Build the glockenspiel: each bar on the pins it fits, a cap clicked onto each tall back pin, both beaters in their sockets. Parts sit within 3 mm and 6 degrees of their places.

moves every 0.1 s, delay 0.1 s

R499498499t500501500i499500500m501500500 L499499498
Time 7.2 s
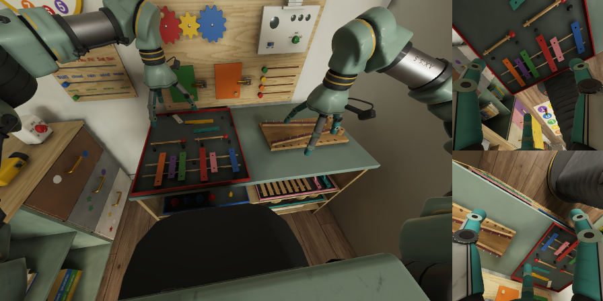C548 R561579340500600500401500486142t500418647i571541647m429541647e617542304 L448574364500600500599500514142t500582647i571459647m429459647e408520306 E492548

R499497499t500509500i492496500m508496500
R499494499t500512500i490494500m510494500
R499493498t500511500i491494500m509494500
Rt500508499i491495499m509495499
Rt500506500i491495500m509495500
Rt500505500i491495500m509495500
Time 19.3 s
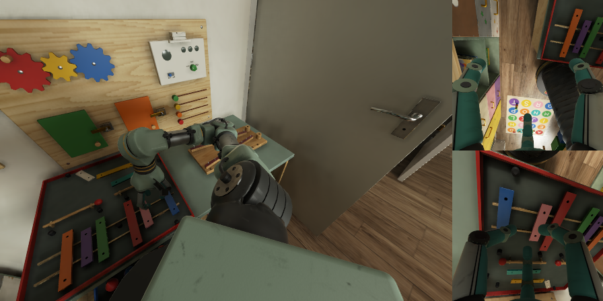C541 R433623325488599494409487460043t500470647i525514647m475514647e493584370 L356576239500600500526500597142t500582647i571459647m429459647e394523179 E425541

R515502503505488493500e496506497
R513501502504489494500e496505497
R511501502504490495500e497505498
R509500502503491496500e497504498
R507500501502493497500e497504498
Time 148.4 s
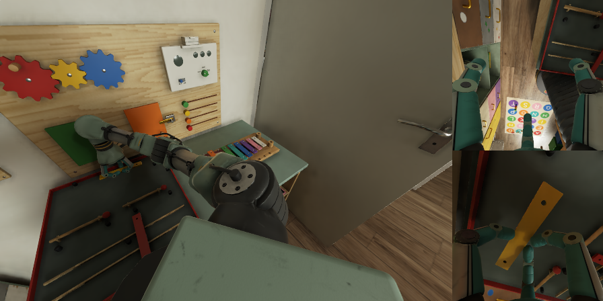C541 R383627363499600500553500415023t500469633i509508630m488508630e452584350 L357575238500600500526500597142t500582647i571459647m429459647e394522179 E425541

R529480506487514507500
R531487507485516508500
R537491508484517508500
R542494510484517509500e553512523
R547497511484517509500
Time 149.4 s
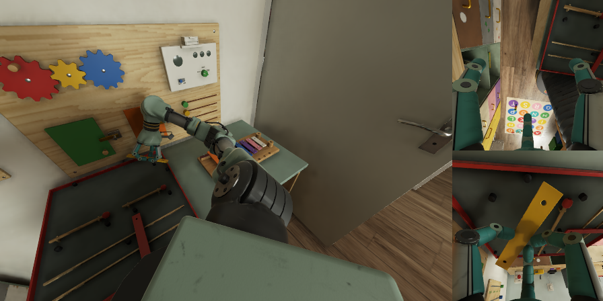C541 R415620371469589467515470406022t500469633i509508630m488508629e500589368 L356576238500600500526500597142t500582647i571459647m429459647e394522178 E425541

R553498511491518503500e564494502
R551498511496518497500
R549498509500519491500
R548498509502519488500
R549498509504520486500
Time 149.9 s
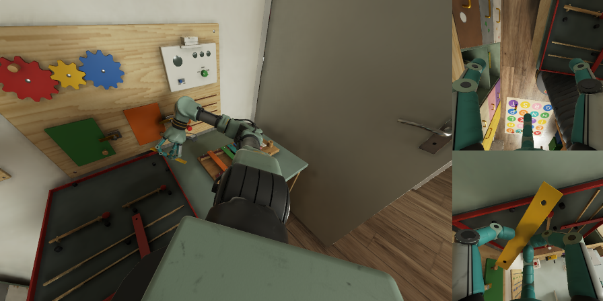C541 R435620376460586468490461408022t500469633i509508630m488508629e524583369 L356576238500600500526500597142t500582647i571459647m429459647e394522178 E425541

R550498510504520486500
R552498510504520485500
R552498510504520486500
R554498511504520485500
R554498511504520485500
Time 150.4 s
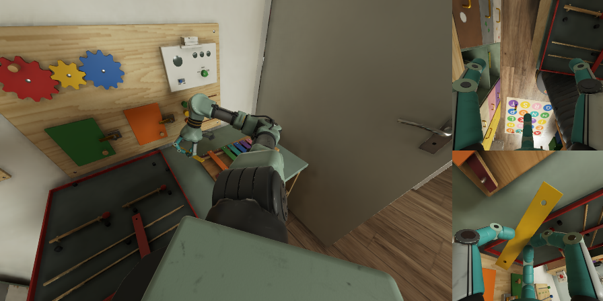C541 R455620381471594483458471414022t500469633i509508630m488508629e538581366 L356576238500600500526500597142t500582647i571459647m429459647e394522178 E425541

R555498511504520485500
R554498511504520485500
R553499511504520486500
R550500511504520486500
R543502509504519486500
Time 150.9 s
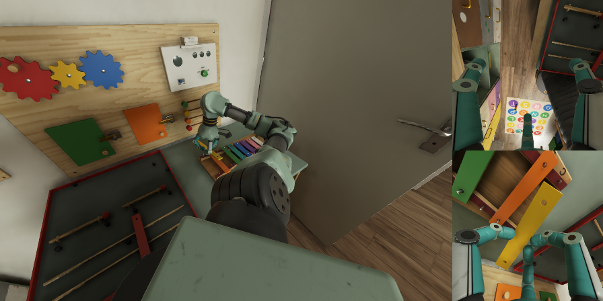C541 R478620386487599495431487429022t500469633i509508630m488508629e549580361 L356576238500600500526500597142t500582647i571459647m429459647e393522179 E425541

R535507507504517488500
R527518505503511491500e508507493
R522529504
R516529503
R509522501
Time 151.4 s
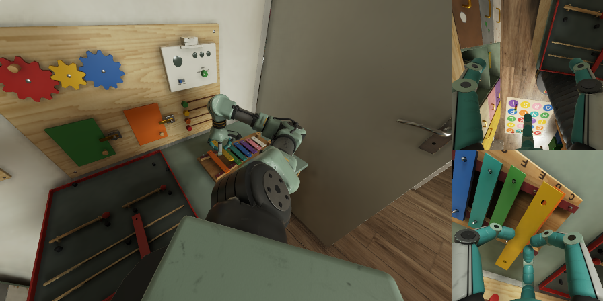C541 R491627390500600500418500443022t500469633i509508630m488508629e553583358 L356576238500600500526500597142t500582647i571459647m429459647e393522179 E425541

R504511500
R501504499
hold
R500499499
hold
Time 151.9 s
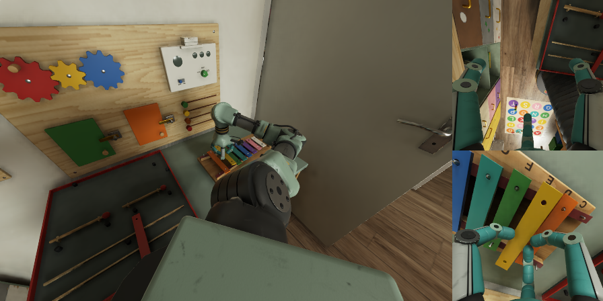C541 R492632390500600500418500443022t500469633i509508630m488508629e553585357 L356576238500600500526500597142t500582647i571459647m429459647e393522179 E425541

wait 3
R500499498502500497500
R500500497504500493500
R500501497506499491500
R501503498505499492500
R501504498
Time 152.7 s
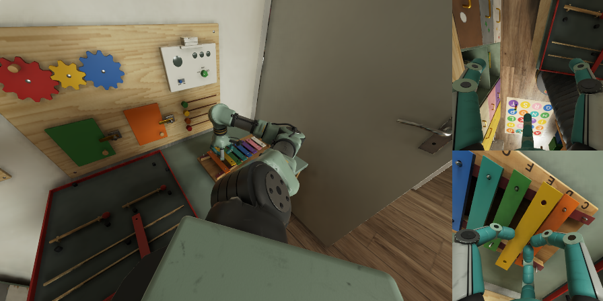C541 R492633390507600504419508443022t500469633i509508630m488508629e552582359 L356576238500600500526500597142t500582647i571459647m429459647e393522179 E425541

R501505499
R501505499
R501505499
R501506499
R501506498
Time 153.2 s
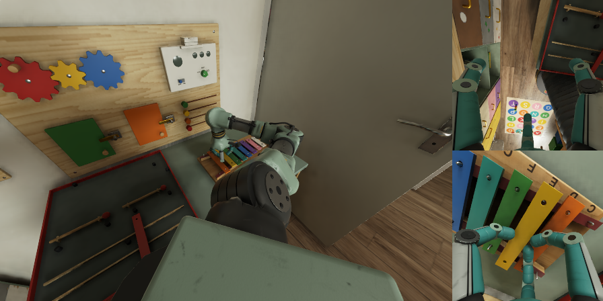C541 R492636390510599506419511442022t500469633i509508630m488508629e551583359 L356576238500600500526500597142t500582647i571459647m429459647e393522179 E425541

R501505499
hold
hold
hold
hold
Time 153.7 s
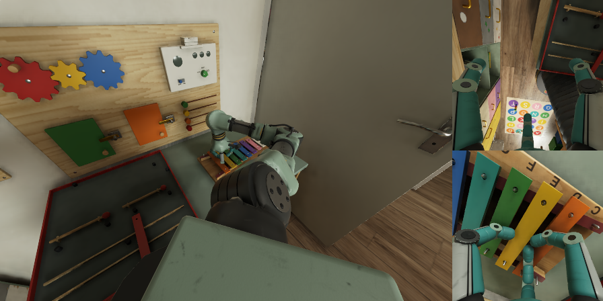C541 R493638390510599506419511442022t500469633i509508630m488508629e551584358 L356576238500600500526500597142t500582647i571459647m429459647e393522179 E425541

R500496499t500505498i499497498m500499499
R500494499t500504499i505500500m495502501
Rt500502500i513505502m489505503
Rt500500501i516507503m486507504
Ri515506503
Rt500499499i508504501m494503501
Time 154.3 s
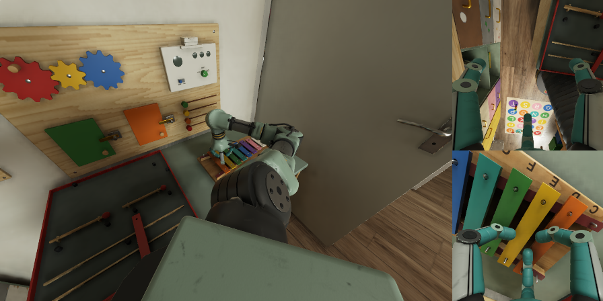C541 R492637390510599506419511442040t500470634i523514632m476514633e551584359 L356576238500600500526500597142t500582647i571459647m429459647e393522179 E425541

Rt500500499
hold
R501493499
R501483499
R501473499i499500500
R501468498
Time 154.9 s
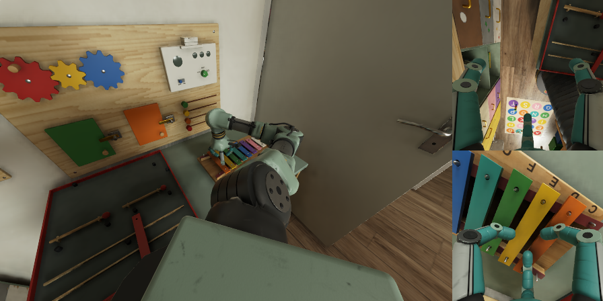C541 R492634390510599506419511442044t500470633i527515633m474515633e552581359 L356576238500600500526500597142t500582647i571459647m429459647e393522179 E425541

R500472498
R500482499
R500491499
hold
hold
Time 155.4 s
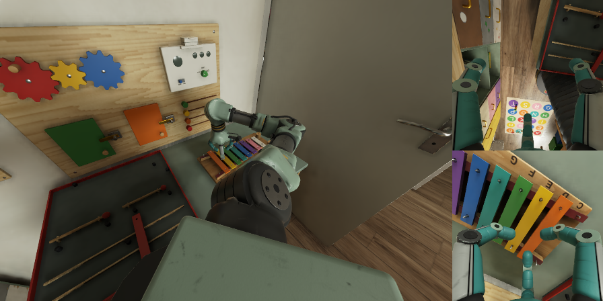C541 R492626390510599506419511442044t500470633i526515632m474515633e552577361 L356576238500600500526500597142t500582647i571459647m429459647e393522179 E425541

hold
Rt500498502i502501502m498501502
Rt500488509i512506510m488507510
Rt500469515i528516515m472516515
Rt500457512i537521512m463521512
Rt500464506i533519505m467519505
Rt500477499i521512499m479513499
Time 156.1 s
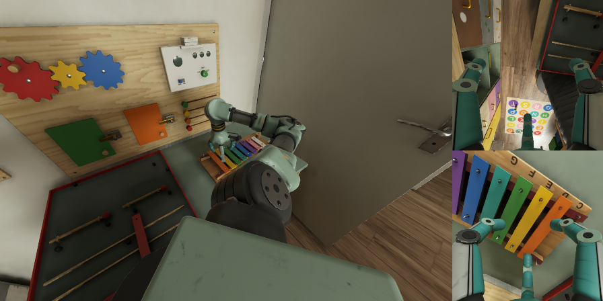C541 R492626390510599506419511442113t500435648i556532648m444532648e552577361 L356576238500600500526500597142t500582647i571459647m429459647e393522179 E425541

Rt500489498m490506498
hold
Ri502501500
hold
Rt500512500i492495500m507496500
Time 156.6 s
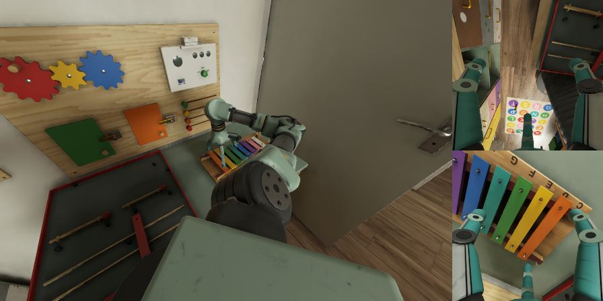C541 R492626390510599506419511442142t500418646i571541646m430541646e552577361 L356576238500600500526500597142t500582647i571459647m429459647e393522179 E425541

Rt500513500i489494500m511494500
Rt500512500i490494500m510494500
Rt500507500i491495500m509494500
Rt500506500i490494500m510494500
Rt500505500i490494500m510494500
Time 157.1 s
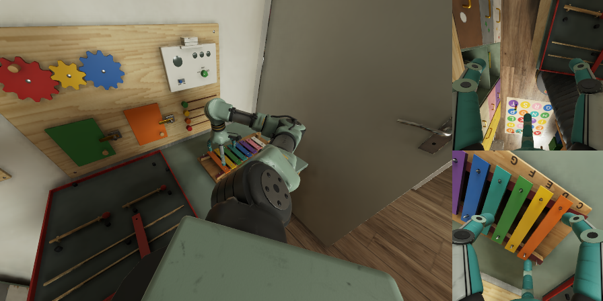C541 R492626390510599506419511442118t500433647i558533647m442533647e552577361 L356576238500600500526500597142t500582647i571459647m429459647e393522179 E425541

Rt500505500i491495500m510494500
Rt500506500i490494500m510494500
Rt500507500i490494500m510494500
Rt500508500i490494500m510494500
Rt500509500i490494500m510494500
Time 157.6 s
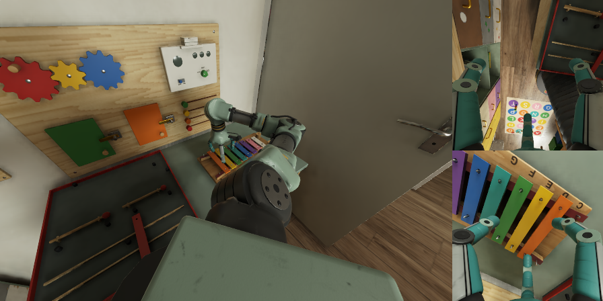C541 R492626390510599506419511442089t500442647i543525647m457524647e552577361 L356576238500600500526500597142t500582647i571459647m429459647e393522179 E425541

Rt500509500i490494500m511494500
Rt500508500i489494500m511494500
Rt500511500i489494500m510494500
Rt500512500i495497500m505497500
Rt500512500i496497500m504498500
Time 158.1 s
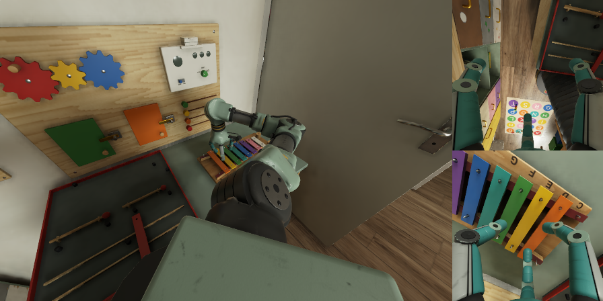C541 R492626390510599506419511442057t500456647i529516647m472516647e552577361 L356576238500600500526500597142t500582647i571459647m429459647e393522179 E425541

Rt500512500
Rt500502499i494496498m506497498
Rt500503500i499500500m501500500
Rt500503500
Rt500504500
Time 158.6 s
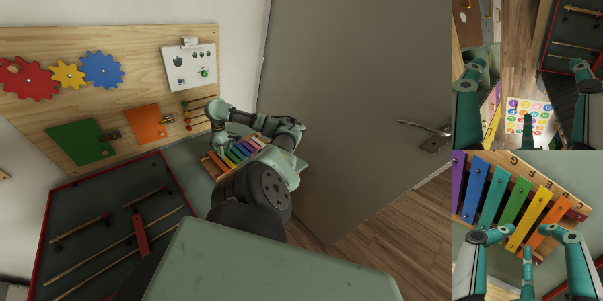C541 R492626390510599506419511442043t500467646i524514646m476514646e552577361 L356576238500600500526500597142t500582647i571459647m429459647e393522179 E425541

hold
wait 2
R499493497
R497483494500500501500e496494504
R488478484497500504500e495497504
R477482469493500508500e492503504
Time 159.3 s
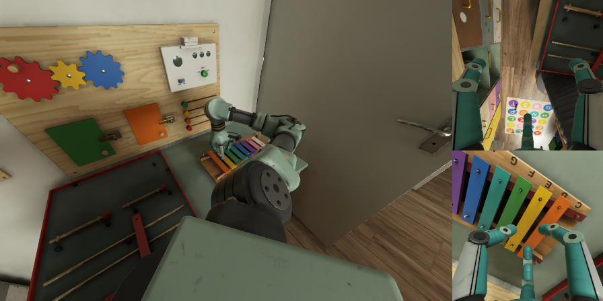C541 R492624389509599506419511442043t500470646i526515647m475515647e551576361 L356576238500600500526500597142t500582647i571459647m429459647e393522179 E425541

R466490456489500512500
R460496449487500514500
R457498446486501516500
R456499445486501516500
R456499444486501517500
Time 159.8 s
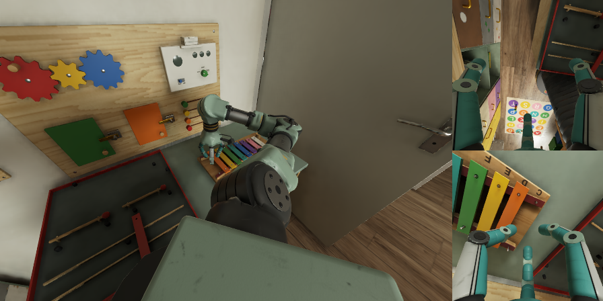C541 R477620371492599491419488443043t500470646i526515647m475515647e548579362 L356576238500600500526500597142t500582647i571459647m429459647e394522179 E425541

R456499444486500517500
R455499444486500517500
R455499444487500516500
R458498449490500511500
R464498456497500504500
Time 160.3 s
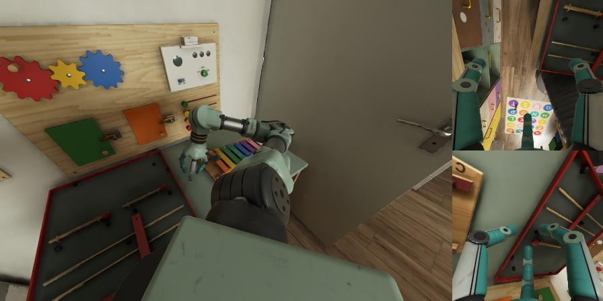C541 R458620348471592473424460448043t500470646i526515647m475515647e542584363 L356576238500600500526500597142t500582647i571459647m429459647e394522179 E425541

R469498463502500498500
R473498466505500495500
R478498472506501494500
R483498478506501495500e444390517
R486498482505501496500
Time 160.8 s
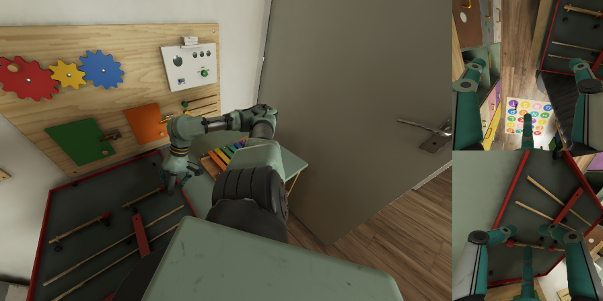C541 R445620333474593475423464447043t500470646i526515647m475515647e524555374 L356576238500600500526500597142t500582647i571459647m429459647e394522179 E425541

R486498481504500496500
R485498479504499496500
R484499479504499496500e442459492
R478499472506499494500e428466486
R469499461508500491500e405465474
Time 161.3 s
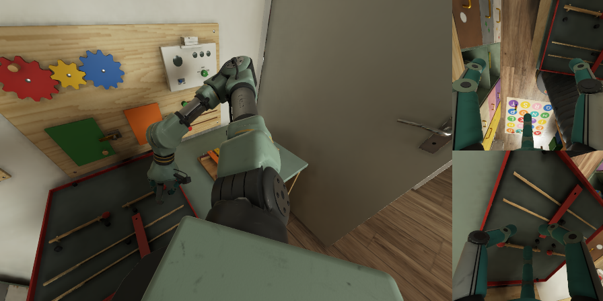C541 R439620326480596482421473445043t500470646i526515647m475515647e500530372 L356576238500600500526500597142t500582647i571459647m429459647e394522179 E425541

R460498450511500488500e382459454
R455499444512500486500e377460435
R459505447511500488500e395478435
R469513458509500491500e422500450
R482518473505500495500e452516472
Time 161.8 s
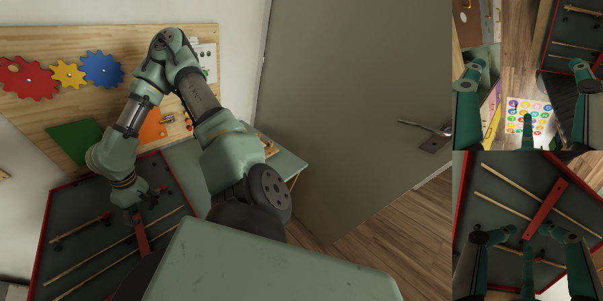C541 R424621307497600497418495443043t500470646i526515647m475515647e457518350 L356576238500600500526500597142t500582647i571459647m429459647e394522179 E425541

R492517487e474520489
R497512496e488515498
R500506499e495510501
R501502500
hold
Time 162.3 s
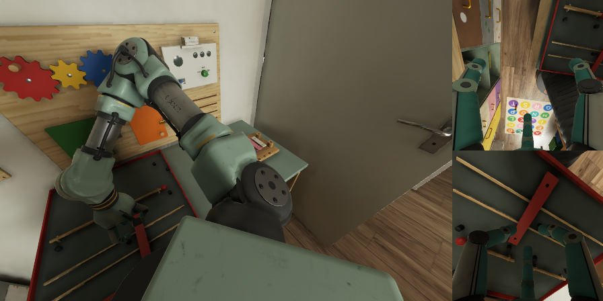C541 R420627302500600500418500443043t500470646i526515647m475515647e450523347 L356576238500600500526500597142t500582647i571459647m429459647e394522179 E425541

hold
hold
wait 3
R500500500
hold
hold
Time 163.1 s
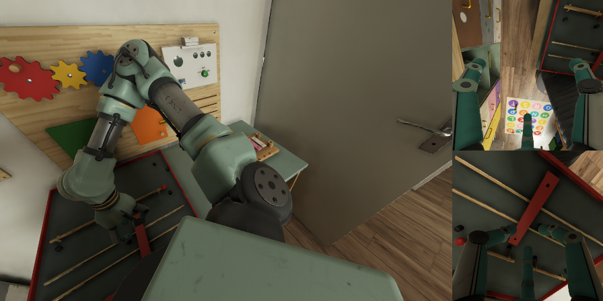C541 R420628303500600500418500443043t500470646i526515647m475515647e450523348 L356576238500600500526500597142t500582647i571459647m429459647e394522179 E425541

R501499500
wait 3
R501498501
R500496504501502500500
R500493509501505501500
R499489515501508502500
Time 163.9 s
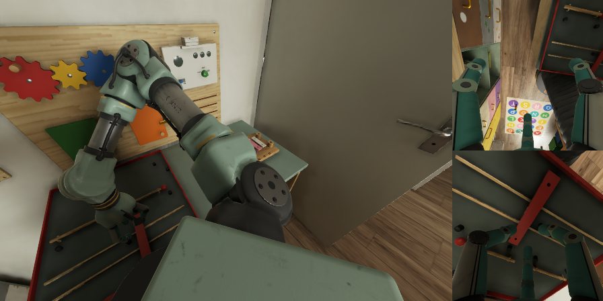C541 R420627304500600500417500444043t500470646i526515647m475515647e451522348 L356576238500600500526500597142t500582647i571459647m429459647e394522179 E425541

R499486521500511502500
R499483527500513503500
R500480532500516503500
R501477536499519504500
R503474538498521504500
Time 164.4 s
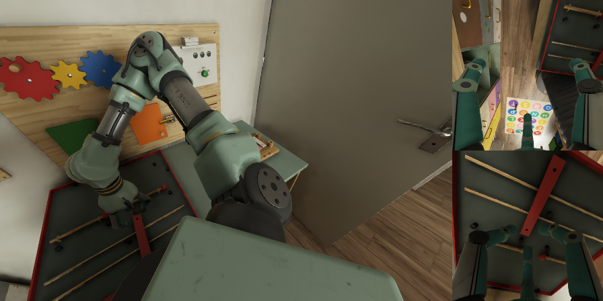C541 R420621314496600500409497459043t500470646i526515647m475515647e462518354 L356576238500600500526500597142t500582647i571459647m429459647e394522179 E425541

R506473540497523505500e548497524
R508472541495525505500e552499524
R511472541493527506500
R514473540491528506500
R517476537489529506500
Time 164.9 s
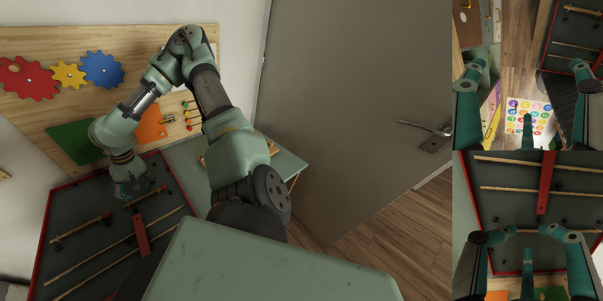C541 R422611331488599496401488493043t500470646i526515647m475515647e485518364 L356576238500600500526500597142t500582647i571459647m429459647e394522179 E425541

R520479534488528506500
R524484530487526505500
R527490526486523504500
R529498520486520502500
R530505514487516499500
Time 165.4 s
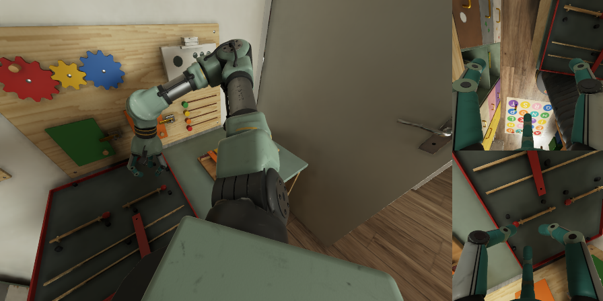C541 R430604344477596484407483532043t500470646i526515647m475515647e511530372 L356576238500600500526500597142t500582647i571459647m429459647e394522179 E425541

R531512508488511497500e536544506
R531519501490507496500
R529524494491502495500e523550503
R525527487492498494500e512552503
R520527481492494494500e503552501 Le500501502
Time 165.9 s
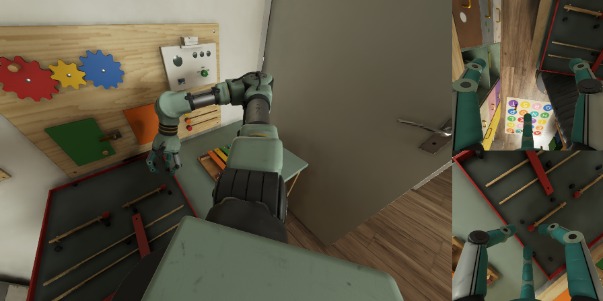C541 R441611345478593472412493546043t500470646i526515647m475515647e524550374 L356576238500600500526500597142t500582647i571459647m429459647e394522179 E425541

R515528475493491494500e494557499
R509526470494487495500e487558498
R502523466496485496500e477557497
R496520463497482497500e467556495
R491516462499480498500e460550494
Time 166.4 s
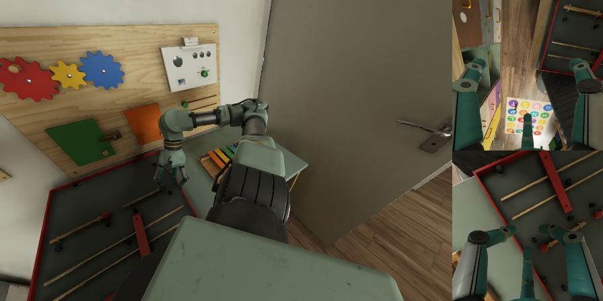C541 R446622334490592461405504532043t500470646i526515647m475515647e519572373 L356576238500600500526500597142t500582647i571459647m429459647e394522179 E425541

R486512462501478499500e454542493
R483508463503477501500
R480504464504477502500
R479501466506477503500
R478498469508477503500
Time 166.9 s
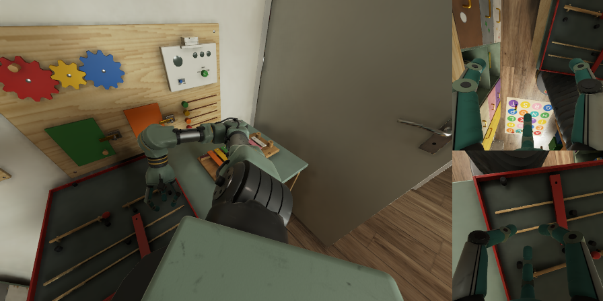C541 R440627320503592462400504502043t500470646i526515647m475515647e499586369 L356576238500600500526500597142t500582647i571459647m429459647e394522179 E425541

R478496472509477504500
R477493475510478504500
R478491477511479505500
R478489480511480506500
R480488482511481506500
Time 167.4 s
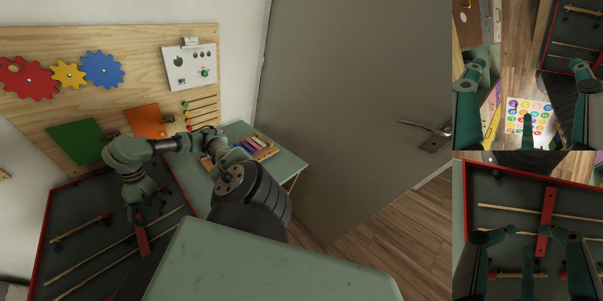C541 R431625309508597477404501470043t500470646i526515647m475515647e478588364 L356576238500600500526500597142t500582647i571459647m429459647e394522179 E425541

R481488484511483506500
R483488486511485505500
R484489488510487505500
R486489491508489505500
R489490492507491504500
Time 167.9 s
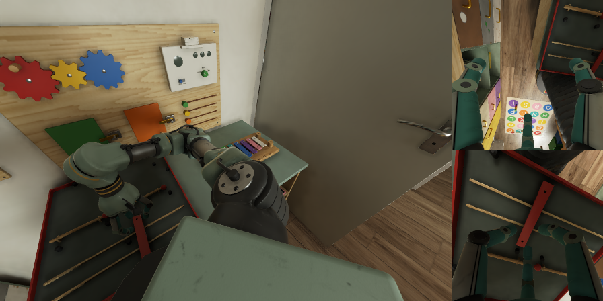C541 R423621304504600493414500449043t500470646i526515647m475515647e463583359 L356576238500600500526500597142t500582647i571459647m429459647e394522179 E425541

R492492494506493503500
R495494495504495502500
R497496497
R499497499501499501500
R500498499
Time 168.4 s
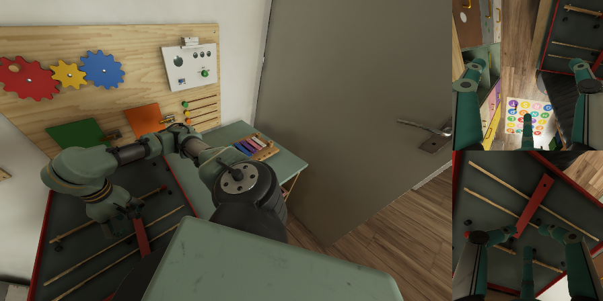C541 R420619303500600500418500442043t500470646i526515647m475515647e459580357 L356576238500600500526500597142t500582647i571459647m429459647e394522179 E425541

hold
hold
hold
R500510499
R500524499
R500541499e511542489
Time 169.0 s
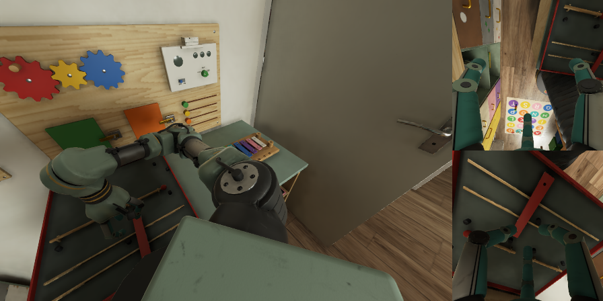C541 R420622303500600500418500442043t500470646i526515647m475515647e459583357 L356576238500600500526500597142t500582647i571459647m429459647e394522179 E425541

R500551499
R501551499
R501544500
R501530499
R501518499
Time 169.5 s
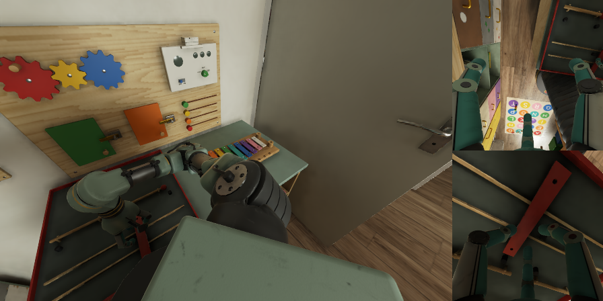C541 R419641303501600500418500442043t500470646i526515647m475515647e466600352 L356576238500600500526500597142t500582647i571459647m429459647e394522179 E425541

hold
hold
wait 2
Rt500505500i495497500m504497500
hold
Ri495497500m505497500
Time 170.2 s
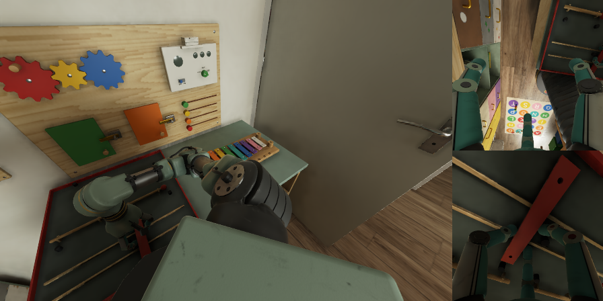C541 R419643303500600500418500442039t500472647i523514647m477514647e467602351 L356576238500600500526500597142t500582647i571459647m429459647e394522179 E425541

Rt500499500i500500499m505497500
Rm505496499
Rt500505499i494496498m504496498
Rt500511497i489493496m507494496
R501499499
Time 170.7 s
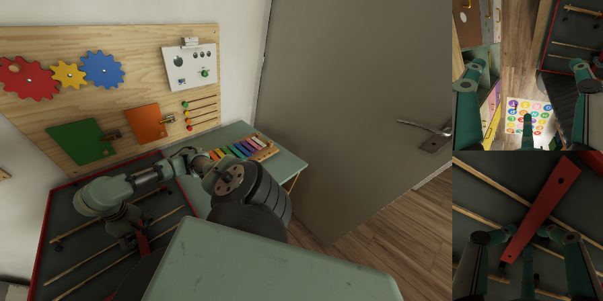C541 R419643303500600500418500442033t500472647i519513646m480512647e467602351 L356576238500600500526500597142t500582647i571459647m429459647e394522179 E425541

Ri494494497
Rt500510496i498494498
Rm505494497
hold
Ri499492499
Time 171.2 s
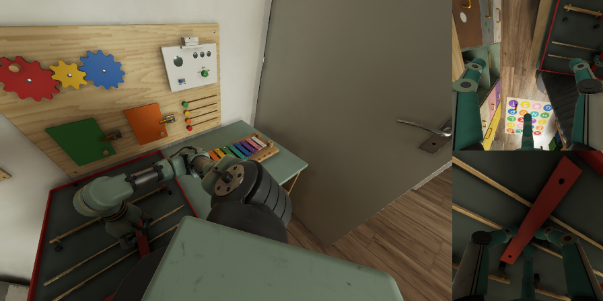C541 R419643303500600500418500442031t500473647i517513645m481512646e467602351 L356576238500600500526500597142t500582647i571459647m429459647e394522179 E425541

hold
R501497499
R501486499t500509497m504493498e494493501
R501472499e489480506
R502454502e485463513
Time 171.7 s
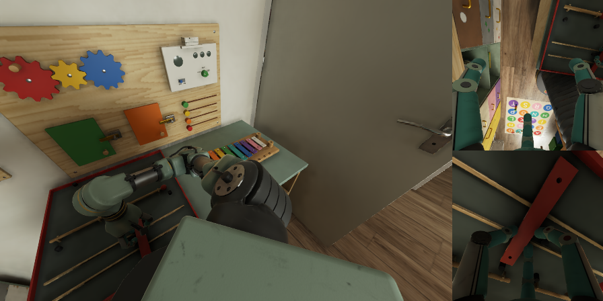C541 R420640302500600500418500442031t500472647i518512646m482512646e466600352 L356576238500600500526500597142t500582647i571459647m429459647e394522179 E425541

R505444506500500501500e488453519
R515450520496500504500t500511496i498492497m502492498e515466526
R525465535491500507500t500512496i496491497m503491497e549487531
R535482548487500509500i495490496m504491496e581506532
R539492555486500510500t500513495i496490496e596511527
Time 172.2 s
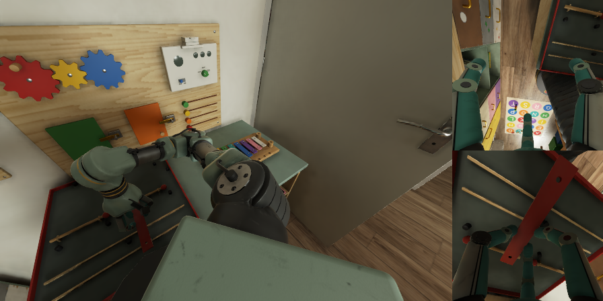C541 R426623312494599492419490443030t500472647i517511646m482511646e476589363 L356576238500600500526500597142t500582647i571459647m429459647e394522179 E425541

R540497556487500509500m504491497e601502523
R539499555489500509500i497491497m503491498e600481520
R535498550492500507500e587461518
R530497544495500506500e572444515
R528497539497500504500e557425512
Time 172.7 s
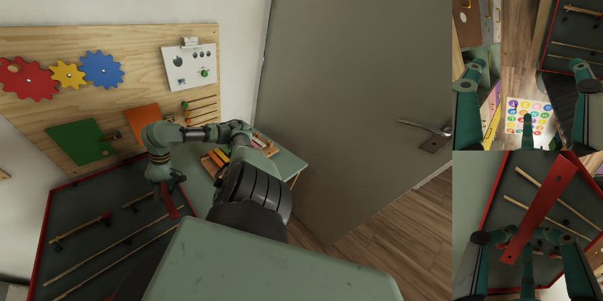C541 R440623333483596477420472446030t500471647i517510645m482511646e515580371 L356576238500600500526500597142t500582647i571459647m429459647e394522178 E425541

R527498538500500501500e538401509
R528498541504499497500e523392504
R531497545507499495500e509401496
R535496550509500493500e508424491
R538497553510501493500
